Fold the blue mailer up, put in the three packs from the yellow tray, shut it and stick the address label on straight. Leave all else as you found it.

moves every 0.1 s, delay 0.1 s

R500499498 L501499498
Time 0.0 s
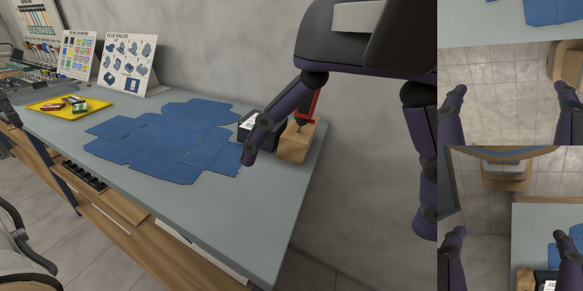C533 R524526283500600500418500557126t500426646i500574647e556484236 L373543359500600500583500444126t500575646i500426647e400494306 E534533

hold
L502501499501499498500
L505505501502497494500
L508509503504494490500
L512513505505492486500
L516516507505490482500
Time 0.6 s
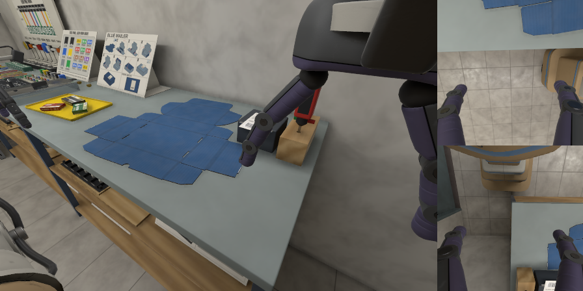C533 R524526283500600500418500557126t500426646i500574647e556484236 L377547360512599505586491450126t500575646i500426647e397496305 E534533

L522518510506489477500
L527517514506488474500
L535515518505486469500
L542511521503485466500
L549506524502485462500
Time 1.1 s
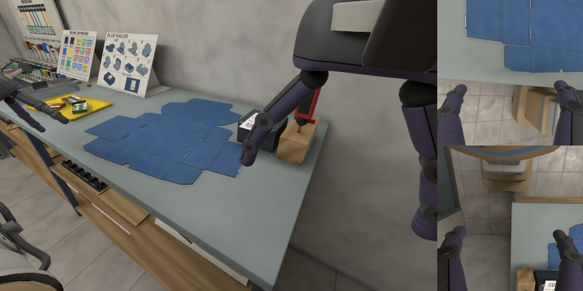C533 R524526283500600500418500557126t500426646i500574647e556484236 L391555368550585518584458465126t500575646i500426647e389504303 E534533

L555497526500487459500
L560489526496488457500
L564481526491490455500
L563476523484492456500
L562476521477495458500
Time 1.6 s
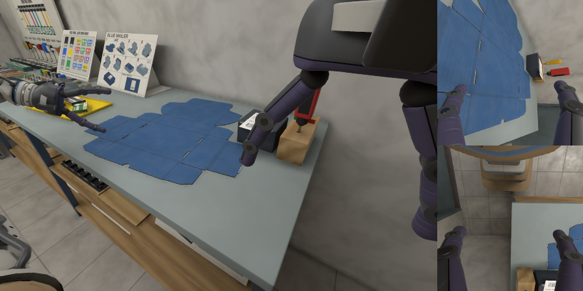C533 R524526283500600500418500557126t500426646i500574647e556484236 L424549383592528527532406491126t500575646i500426647e381525304 E534533

L562480517468499462500e504541518
L564487513461503468500
L570491508455508475500
L576494502450513481500
Re499502502 L581491494449517487500e527516530
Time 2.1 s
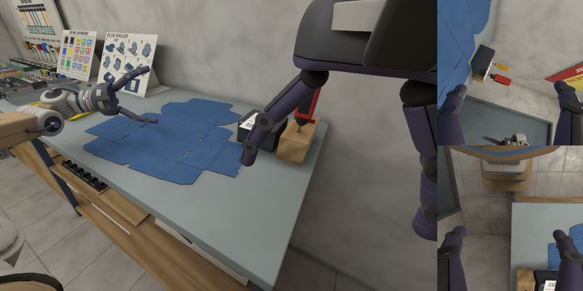C533 R524526283500600500418500557126t500426646i500574647e556484236 L454542389599495516487415550126t500575646i500426647e384539312 E534533

L584487484450519495500e530505531
L591480473450522502500e534496532
L591478462453522509500e536488531
L578478455459519515500e534482525
L570478448463517521500e534472521
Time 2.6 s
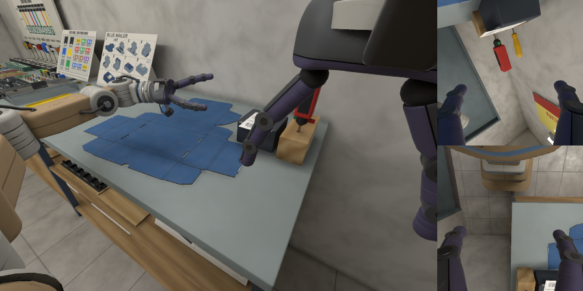C533 R524526283500600500418500557126t500426646i500574647e556484235 L497535377599496486513482597126t500575646i500426647e399541326 E534533

L559482445469514527500e534464517
L548486444474510531500e533459511
R501499498 L537489445478505534500e531455505
L524493450483499536500e528453499
L513496457488493536500e525451493
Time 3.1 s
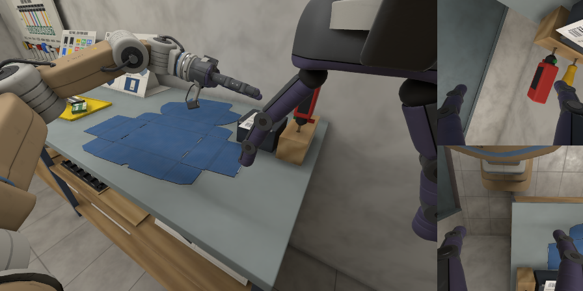C533 R524526283500600500418500557126t500426646i500574647e555484235 L522529347586536463519545587126t500575646i500426647e417519333 E534533

L504499465492488534500e521453488
L496500472495485532500e518453483
L489500480498482529500e516456479
L484498487500479527500e514459476
L480497491502477524500e511464475
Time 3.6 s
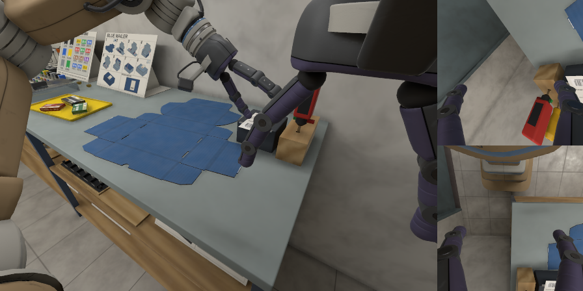C533 R524526283500600500418500557126t500426646i500574647e555484236 L519530335564574480468550581126t500575646i500426647e424497324 E534533

L479495495503477520500e509468475
L478493497504479516500e507473477
L479492499505481513500e506478478
L481493500505483510500e505482481
L484493500505485508500e504485483
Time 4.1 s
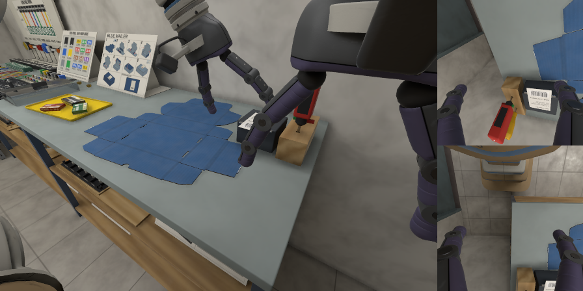C533 R524526283500600500418500557126t500426646i500574647e555484236 L507528336545589506429531564126t500575646i500426647e426484312 E534533

L487493499504488506500
L491495499502492504500
L495497499501495502500
hold
hold
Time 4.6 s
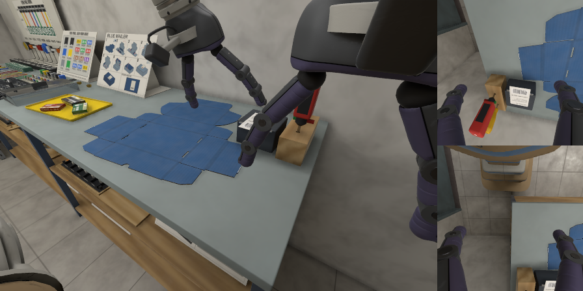C533 R524526283500600500418500557126t500426646i500574647e555484236 L503527337538591515420525554126t500575646i500426647e427481309 E534533

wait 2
L500498498
L501497497
hold
L501498497
hold
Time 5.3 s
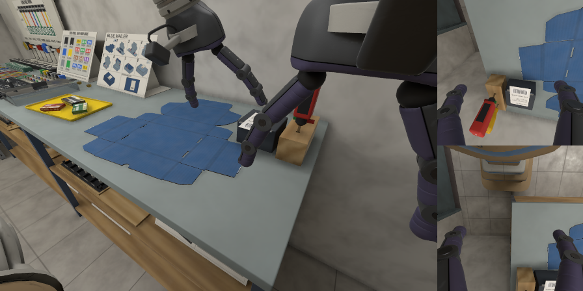C533 R524526283500600500418500557126t500426646i500574647e555484236 L503526336538591515420525554126t500575646i500426647e427481308 E534533

hold
hold
B499503500
B498510500
B497517500
B496524501
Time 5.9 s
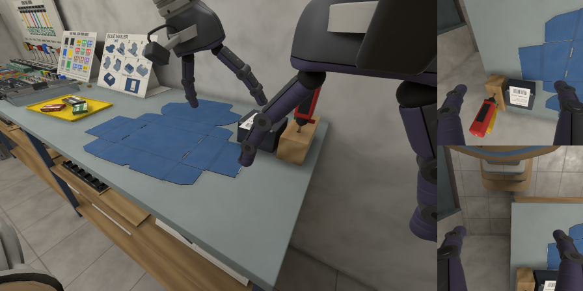C533 R523526283500600500418500557126t500426646i500574647e555484236 L503526336538591515420524554126t500575646i500426647e426481309 E534533

B495531501
B493538501
B492544501
B491549501
B490554501
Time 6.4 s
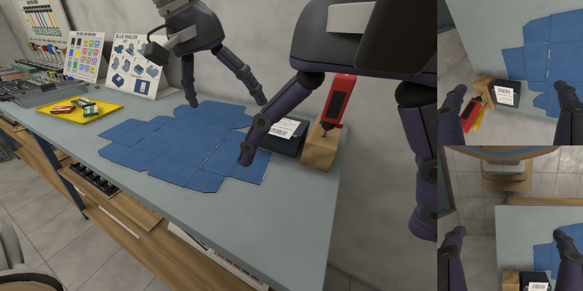C533 R523526283500600500418500557126t500426646i500574647e555484236 L503526336538591515420525554126t500575646i500426647e426481308 E534533

B489560501
B489562501
B489564501
B488568501
B488569501
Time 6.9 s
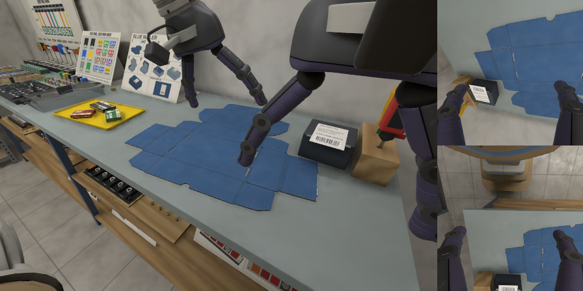C533 R524526283500600500418500557126t500426646i500574647e551484238 L503526336538591515420524554126t500575646i500426647e423481310 E534533

B488568502
B488568502
B488567501
B488565501
B488563501
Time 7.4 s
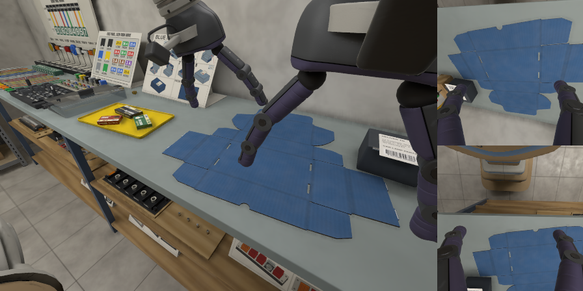C533 R524526283500600500418500557126t500426646i500574647e552484237 L503526336538591515420525554126t500575646i500426647e424481310 E534533

B489560501
B490554501
B491550501
B492545501
B493539501
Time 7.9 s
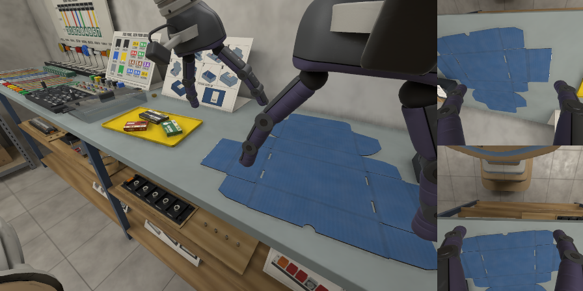C533 R524526283500600500418500557126t500426646i500574647e554484237 L503526336538591515420525554126t500575646i500426647e425480309 E534533

B494531501
B496525501
B497518500
B498510500
hold
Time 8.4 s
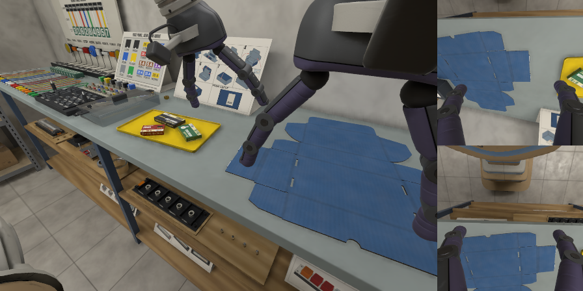C533 R524526283500600500418500557126t500426646i500574647e556484235 L503526336538591515420525554126t500575646i500426647e427480308 E534533

hold
hold
hold
hold
R500496498 L500496498
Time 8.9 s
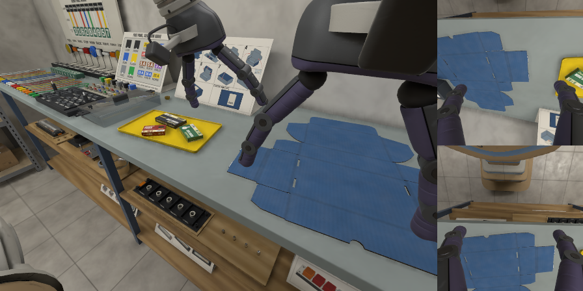C533 R524526283500600500418500557126t500426646i500574647e555484236 L503526336538591515420525554126t500575646i500426647e427481308 E534533

R501491498e500494501 L500491498e504498507
R501485497e499487500 L500484498e505493511
R500480498e497480498 L500479498e505487510
R499475498e497478498 L500475498e505481504
R500471498e498477497 L501470498e505476498
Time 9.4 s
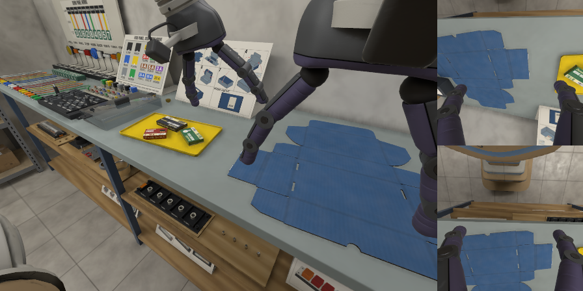C533 R524526284500600500418500557126t500426646i500574647e555483236 L503526337538591515420525554126t500575646i500426647e429482312 E534533

R500472498e498476497 L501472498e504476498
R501474498e498477498 L501474498e502477498
R500476498e498478499 L500476499e501478499
R500476499e498478499 L500476499e501478499
R500477498e498478498 L500476498e501479500
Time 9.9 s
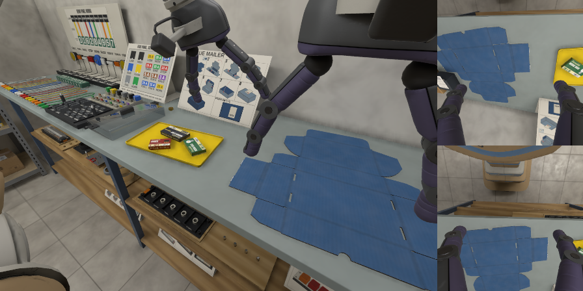C533 R525524286500600500418500557126t500426646i500574647e556481235 L505524339538591515420525554126t500575646i500426647e431481312 E534533

R501479498e497478497 L500478498e501479501
R501478498e498477497 L501478498e501479500
R501477499e498478499 L501477498e501479500
R500477498e498478500 L501476498e501478500
R500477498e498478499 L500477499e501479500
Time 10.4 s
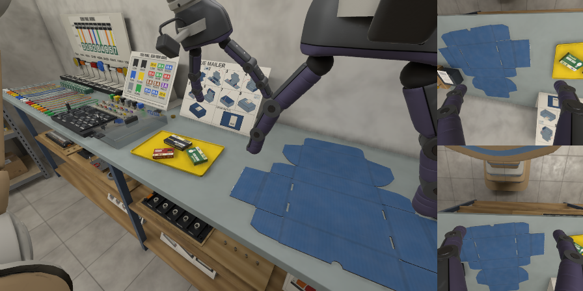C533 R527525287500600500418500557126t500426646i500574647e556481235 L506524340538591515420525554126t500575646i500426647e433481313 E534533

R501477498e498479499 L500477499e501479500
R501477498e499479500 L500477498e501479500
R501479498e498479500 L501478498e501479501
R500479499e498478500 L501478499e501479501
R500481499e497477499 L501481499e500480502
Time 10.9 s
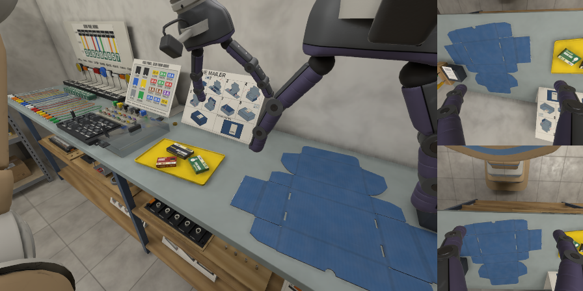C533 R527525288500600500418500557126t500426646i500574647e556482235 L507525341538591515420525554126t500575646i500426647e433482314 E534533

R501486498e497481498 L500486498e499485503
R501492498e499489499 L500492498e499492503
hold
hold
hold
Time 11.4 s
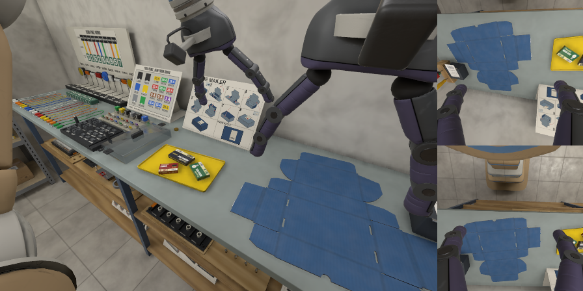C533 R528527289500600500418500557126t500426646i500574647e555481234 L507527342538591515420525554126t500575646i500426647e433483315 E534533

hold
E497502
E479510
E449525
E419539
E402548
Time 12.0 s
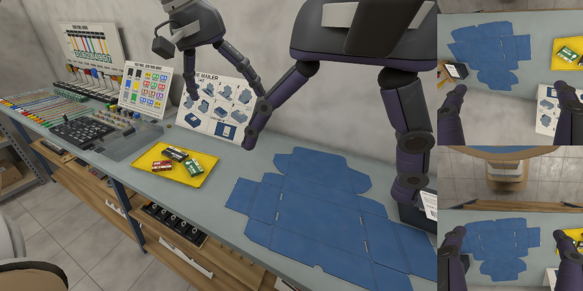C534 R524526291500600500414500551126t500426646i500574647e555480238 L500526342537591518416525549126t500575646i500426647e428483311 E530535

E407545
E435532
hold
hold
hold
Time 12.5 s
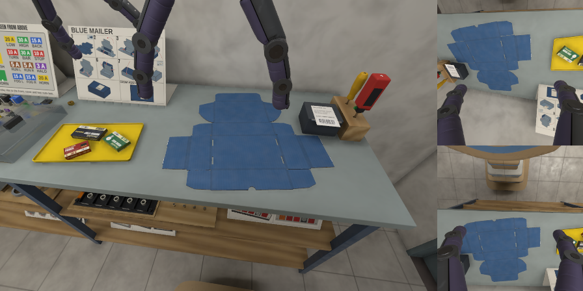C546 R498522298500600500401500513126t500426646i500574647e547477262 L455522336527591531404525512126t500575646i500426647e402479278 E507547

hold
hold
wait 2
R501499498500501500500
R500499498499504501500
R498500498497510503500
